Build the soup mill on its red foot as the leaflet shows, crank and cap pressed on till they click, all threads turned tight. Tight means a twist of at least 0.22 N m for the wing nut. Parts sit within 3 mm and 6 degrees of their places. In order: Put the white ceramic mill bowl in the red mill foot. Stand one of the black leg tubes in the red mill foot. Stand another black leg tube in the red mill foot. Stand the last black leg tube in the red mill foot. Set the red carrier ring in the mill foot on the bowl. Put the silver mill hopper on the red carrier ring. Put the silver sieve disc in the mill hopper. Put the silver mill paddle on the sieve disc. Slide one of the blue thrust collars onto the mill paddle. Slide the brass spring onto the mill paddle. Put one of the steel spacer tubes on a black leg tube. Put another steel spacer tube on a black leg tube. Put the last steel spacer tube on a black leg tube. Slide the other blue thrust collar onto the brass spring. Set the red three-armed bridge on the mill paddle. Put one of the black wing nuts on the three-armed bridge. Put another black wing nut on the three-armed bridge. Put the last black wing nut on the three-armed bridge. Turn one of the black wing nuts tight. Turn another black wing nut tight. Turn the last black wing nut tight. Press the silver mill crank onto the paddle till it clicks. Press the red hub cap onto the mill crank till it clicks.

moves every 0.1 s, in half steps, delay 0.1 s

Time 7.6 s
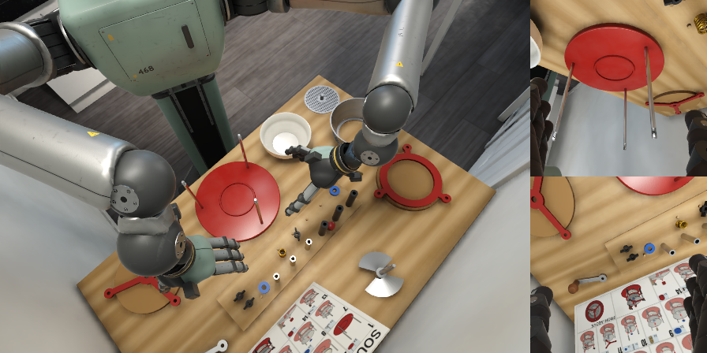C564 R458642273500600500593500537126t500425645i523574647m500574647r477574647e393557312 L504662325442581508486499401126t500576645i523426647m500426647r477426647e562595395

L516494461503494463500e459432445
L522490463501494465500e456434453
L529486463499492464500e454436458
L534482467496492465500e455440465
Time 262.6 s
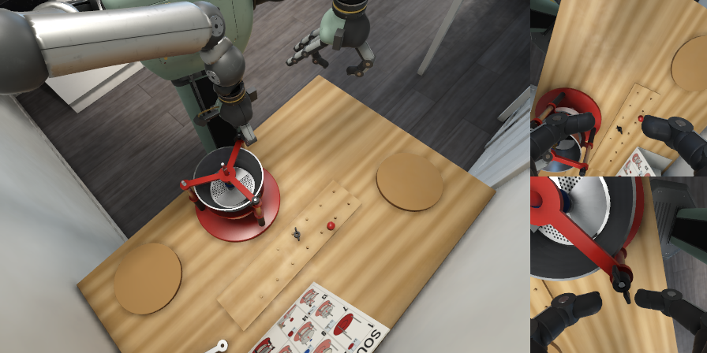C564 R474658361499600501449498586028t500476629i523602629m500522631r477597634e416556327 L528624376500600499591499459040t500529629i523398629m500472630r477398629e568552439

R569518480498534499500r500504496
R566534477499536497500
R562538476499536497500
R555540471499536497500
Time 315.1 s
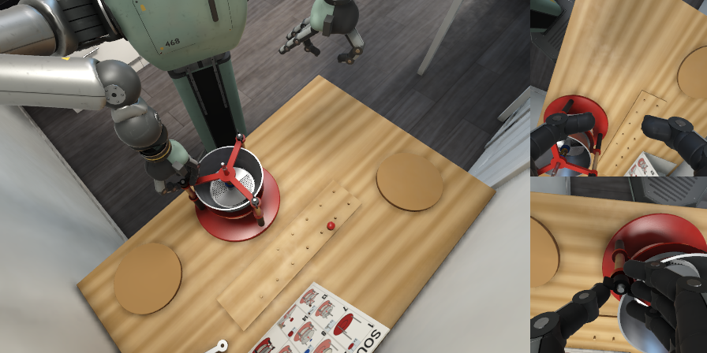C564 R435660329500600500572500569020t500483644i523513645m500520647r477513645e365563329 L525624385500600499591500459040t500529629i523398629m500472630r477398629e564553449

R499498504500562500500i500498500
R499498502500478500500m500490498r500498500
hold
Rt500510496i500498500m500490498r500498500
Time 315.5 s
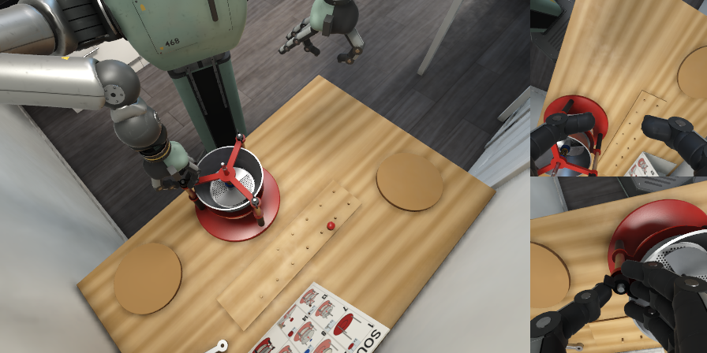C564 R435660329500600500575500566014t500486643i523512645m500518647r477511645e365564329 L525624385500600499591500459040t500529629i523398629m500472630r477398629e564553449

Rt500508497m500491498r500498500
Rt500508497i500498500
R499498504500504500500t500504499i500501500m500494498r500501500
R499500504500512500500t500502500i500502501r500502501
R499500502500516500500t500501500i500503501m500495499r500503501
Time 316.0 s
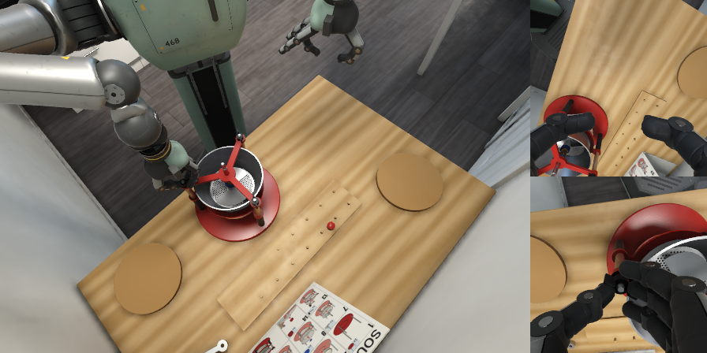C564 R435660329500600500575500566012t500487643i523510645m500517647r477510645e365564329 L525624385500600499591500459040t500529629i523398629m500472630r477398629e564552449

R499500502498518499500t500500501i500503501m500496499e504496501
R497500501498516499500m500496499r500502501
R497500501500516500500t500499500i500502501m500497499
R499500502500496500500i500502501m500498499r500503501
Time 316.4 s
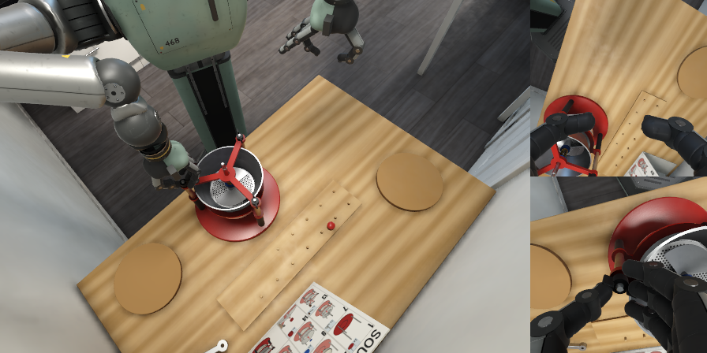C564 R435660329500600500582500558015t500485645i523513646m500517647r477512646e365563329 L525624385500600499591500459040t500529629i523398629m500472630r477398629e564552449

Rm500497499r500502500
hold
Rt500502500i500499500m500496499r500499500
hold
R497492501t500501500m500498500r500499500
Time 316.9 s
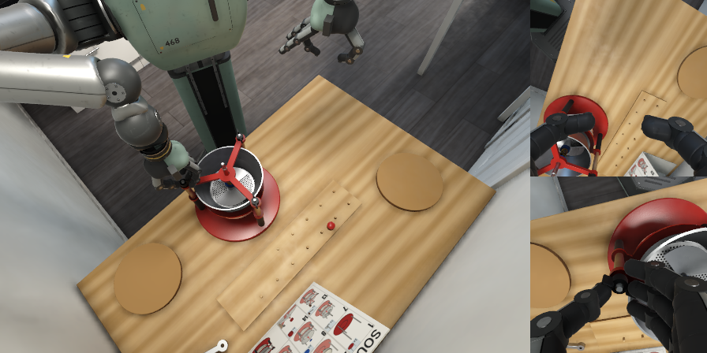C564 R435660329500600500580500560015t500484644i523514646m500517647r477514646e365563329 L525624385500600499591500459040t500529629i523398629m500472630r477398629e564552449

R497474501t500500499i500501500m500499500r500501500
R497458501t500499500m500500499
R499448502i500502500m500500499r500502500e494472519
R499448504t500495500i500505500m500504499r500505500e496460526
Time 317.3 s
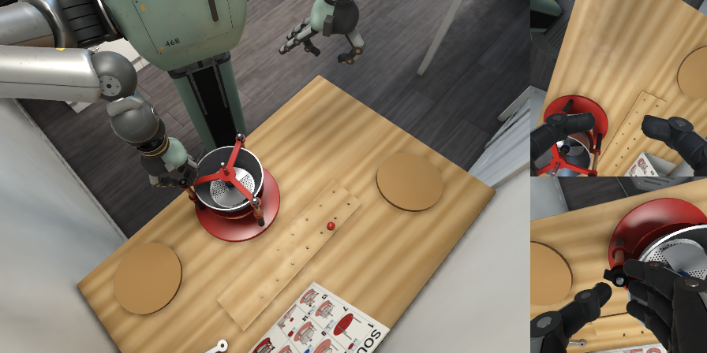C564 R435654329500600500580500559015t500484644i523514646m500517647r477514646e364559332 L525624385500600499591500459040t500529629i523398629m500472630r477398629e564553449

R499452504t500492500i500508500m500507500r500508500e498460527
R499462502t500489500i500511500m500509500r500511500e498472520
R497482501t500489500i500511500m500509500r500511500e499490508
Re502498501
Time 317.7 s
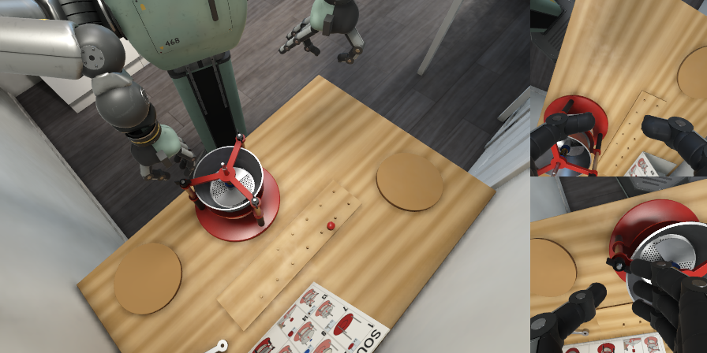C564 R435645329500600499581500559031t500476645i523523646m500524647r477523646e363553336 L525624385500600499591500459040t500529629i523398629m500472630r477398629e564553449

Rr500504500
hold
B502500500
B511498500
